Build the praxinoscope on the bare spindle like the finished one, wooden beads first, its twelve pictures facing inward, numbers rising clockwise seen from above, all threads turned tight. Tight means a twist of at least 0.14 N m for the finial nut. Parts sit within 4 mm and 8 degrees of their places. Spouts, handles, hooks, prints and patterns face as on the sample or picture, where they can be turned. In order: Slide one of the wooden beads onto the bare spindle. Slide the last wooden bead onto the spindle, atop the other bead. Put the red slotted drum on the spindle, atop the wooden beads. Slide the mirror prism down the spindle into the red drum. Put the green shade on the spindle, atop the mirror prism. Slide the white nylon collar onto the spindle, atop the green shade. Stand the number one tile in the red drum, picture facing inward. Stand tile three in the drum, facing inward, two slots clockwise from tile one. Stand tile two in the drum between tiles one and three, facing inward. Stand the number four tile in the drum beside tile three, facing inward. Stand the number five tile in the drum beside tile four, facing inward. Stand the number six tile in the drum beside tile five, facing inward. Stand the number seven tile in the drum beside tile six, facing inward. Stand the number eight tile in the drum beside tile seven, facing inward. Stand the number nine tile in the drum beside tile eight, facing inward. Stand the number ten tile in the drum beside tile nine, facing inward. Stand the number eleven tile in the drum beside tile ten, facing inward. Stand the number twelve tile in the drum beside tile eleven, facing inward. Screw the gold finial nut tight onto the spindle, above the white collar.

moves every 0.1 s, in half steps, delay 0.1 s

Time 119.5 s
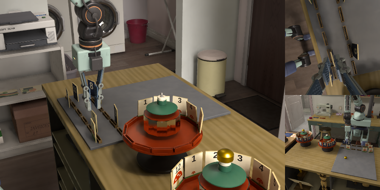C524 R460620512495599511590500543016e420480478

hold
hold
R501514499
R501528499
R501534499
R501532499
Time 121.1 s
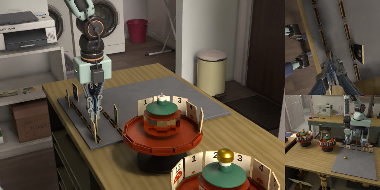C524 R461629512495599511590500544002e426485478

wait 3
R500482500
R503462497
R514438486500502500500
R532422472501504501500
R542416463501512501500
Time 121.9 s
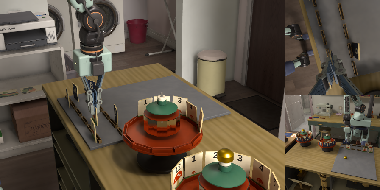C524 R462621511495599510590500543002e421481477

R551412457500522500500
R552410456500528500500
R553414457500528500500
R556416455500528500500
R556420452500530500500
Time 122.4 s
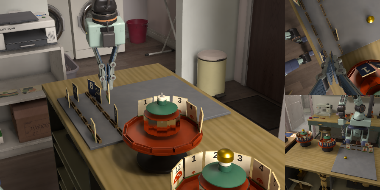C524 R475598500497599512597500525002e410474473

R565426446500530500500
R572436442500530500500
R579456441500530500500
R588468436500530500500
R589484434500528500500
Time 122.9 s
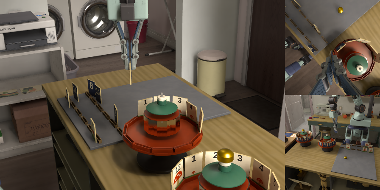C524 R493579485501599512600500497002e412476470

R592492434499530499500
R592496434499530499500
R589498437499528499500
R586516437499530499500
R579540444499530499500
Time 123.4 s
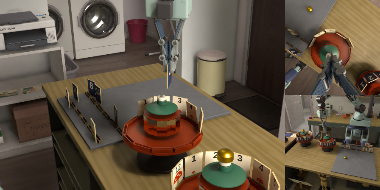C524 R517576467503599512596501471002e429491465

R558570459499528499500
R536592474497528497500
R517596489497520497500
R506584497500510497500
R500564500
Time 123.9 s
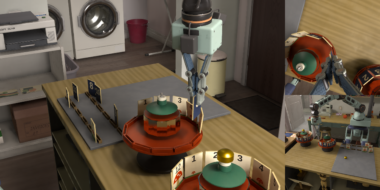C524 R530595457506599510586500448002e441508463

R500544500
R499520501
R499506501
hold
hold
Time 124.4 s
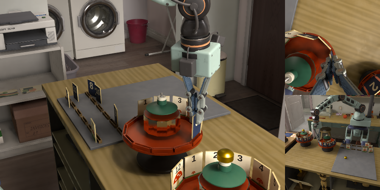C524 R530605458507599510585500447002e442510462

R500502500497500500500
R499504499
R499506499
R499510499
R500514500
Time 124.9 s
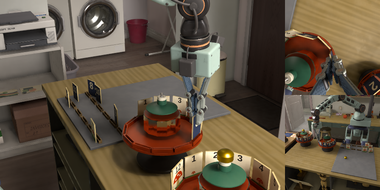C524 R530606457507599509585499447002e442510462

R500512500
R500512500
R500510500
hold
R500502500
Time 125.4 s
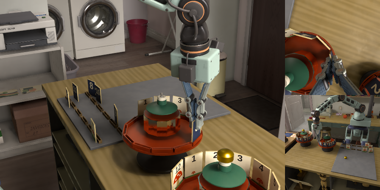C524 R530609457507599509585499447002e443511462

hold
hold
R500500500500500500510
hold
hold
hold
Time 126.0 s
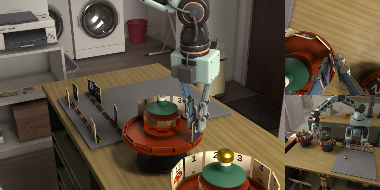C524 R530609457507599509585499447016e443512462

R496494496
R490482487
R484462474500498500500
R476444460500494500500
R457436464500486500500
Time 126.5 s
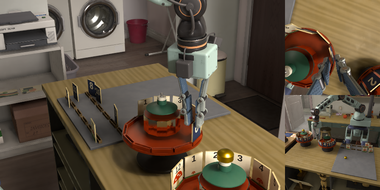C524 R528604453507599509585499448016e441509461

R435440484501478501500e443436477
R423458515501474501500
R414478540501470501500
R415496559501470501500
R416502566501470501500
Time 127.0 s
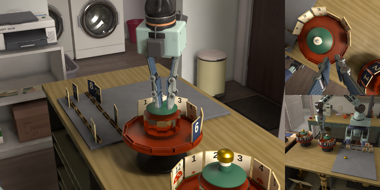C524 R509592455505599511595499468016e426491458

R415506567501470501500
R416508566501472501500
R421518565500472503500
R422530566500470503500
R425542566501470501500
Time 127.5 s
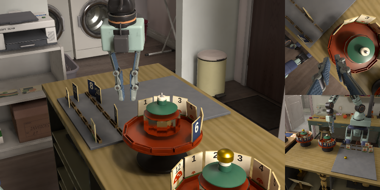C524 R486596473501599511600499495016e413478463

R431552561501470501500
R439560558501470501500
R445564555501472501500
R449562551501474501500
R454554544501478501500
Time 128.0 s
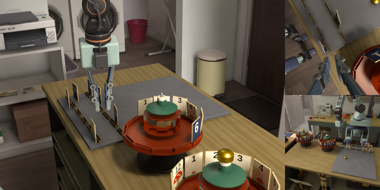C524 R469611490498599512597500523016e412477467

R462544536500482500500
R474532525500486500500
R487518515500492500500
R496506504
hold
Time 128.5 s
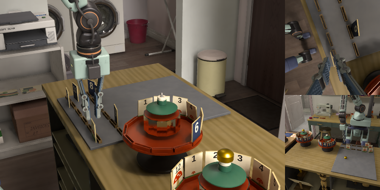C524 R462620497496599511593500536016e417479469

hold
R500500500
R500508500
R500520497
R500530497
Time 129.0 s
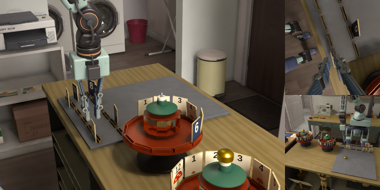C524 R462621497496599511594500535016e417480469

R501532499
R500528500
R500522500
R500514500
hold
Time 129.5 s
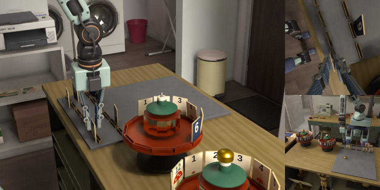C524 R462629497496599511594500535016e423484469

hold
R500500500500500500484
hold
R500502500
hold
hold
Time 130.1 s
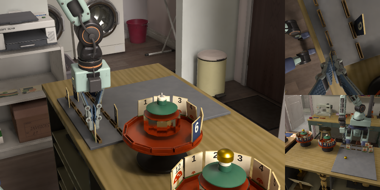C524 R462629497496599511594500535002e423484469

hold
hold
hold
R500484500
R503464497
R512440486
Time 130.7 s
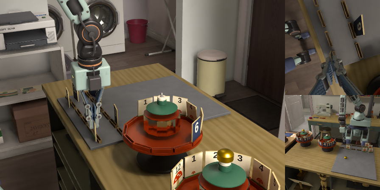C524 R462627497496599511594500535002e423484469

R525424477500504500500
R533420468501516501500
R536426466501528501500
R539428463500536500500
R536432466500538500500
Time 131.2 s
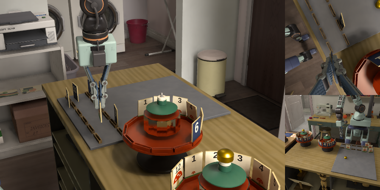C524 R469607489498599512598500521002e411476467

R536434466500538500500
R536436466500538500500
R538436464500536500500
R542440463500536500500
R549450456500538500500
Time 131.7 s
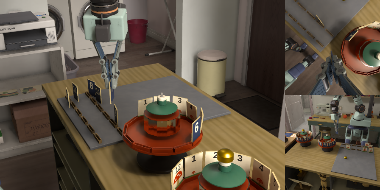C524 R479589479502599512599499486002e404472469

R555462453500538500500
R559478449500538500500
R564492448499538499500
R565504449499536499500
R565512449499536499500
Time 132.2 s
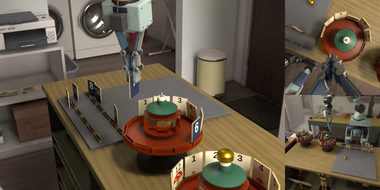C524 R495582466506599511588500452002e409475467

R565518449499538499500
R565518449499538499500
R563520451499538499500
R562524452499536499500
R559536458499536499500
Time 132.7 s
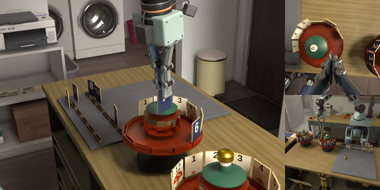C524 R512587452509599508566500425002e423486463

R553550466499536499500
R534564487499526499500
R515568505499512499500
R501554513499504499500
R495536513
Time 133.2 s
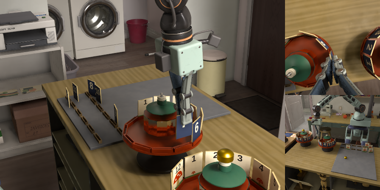C524 R522602448511599505547500412002e434499461

R494516508
hold
hold
hold
R500504500
R503508500
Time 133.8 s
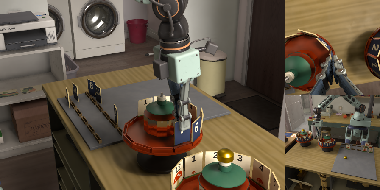C524 R521605449511599505547499412002e435499462

R503512500
R500512500
R500512500
R500512500
R500512500
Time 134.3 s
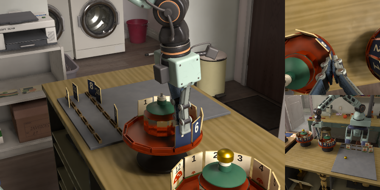C524 R521608449511599505547499412002e436500462

R500510500
hold
hold
hold
hold
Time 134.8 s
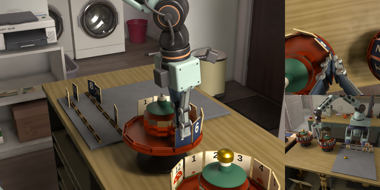C524 R521610449511599505547499412002e436501461

R500500500500500500510
hold
hold
hold
R494494497
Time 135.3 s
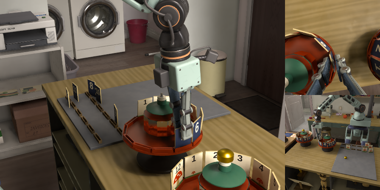C524 R521610449511599505547499412016e436501461

R485480493e483484491
R469460485500502500500
R455442476500506500500
R444436490500512500500
R434446524500518503500
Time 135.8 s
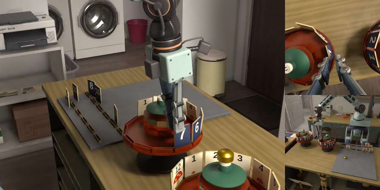C524 R515602446511599505545499411016e430494460

R436468558498524504500
R446490582498526504500
R454504596500526506500
R457510597500526506500
R458512598500526503500
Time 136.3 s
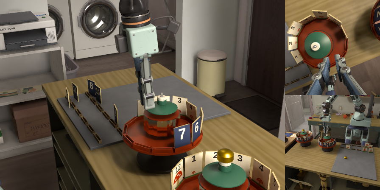C524 R500594462510599502525499403016e418480472

R457512599500526503500
R458510598501526504500
R459510597501526504500
R458512598500526503500
R458514598500524503500
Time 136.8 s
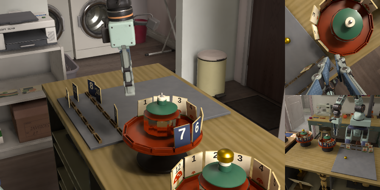C524 R488597488508600500501500400016e413474486

R459514597500526503500
R461518595501526504500
R459522597501526504500
R459524597500526503500
R458526595501526501500
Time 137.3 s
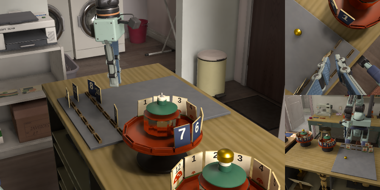C524 R477602515505600498477499403016e410474499

R458526595503526503500
R461526592503526503500
R462528594501526501500e506516544
R461530595501526501500e504518548
R459528597503526503500
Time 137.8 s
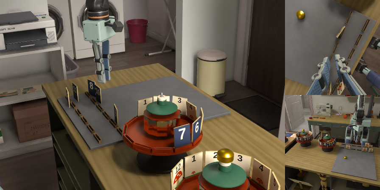C524 R466609541503600498454499411016e411477512

R461526595503524503500
R460528594501526501500
R464528587503524500500
R467524578503522500500
R474518560503518500500
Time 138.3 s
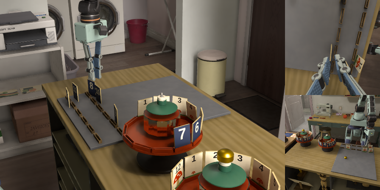C524 R455617567501600499434499425016e410483528

R482512545503512500500
R489508527501506501500
hold
R499500501
R500498500501500499500
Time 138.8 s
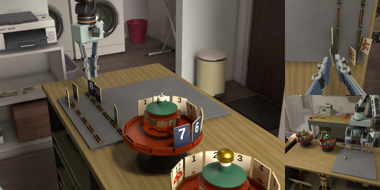C524 R451620577500600499427499432016e409487535

hold
R500500500
R500508500
R500520503
R501530504
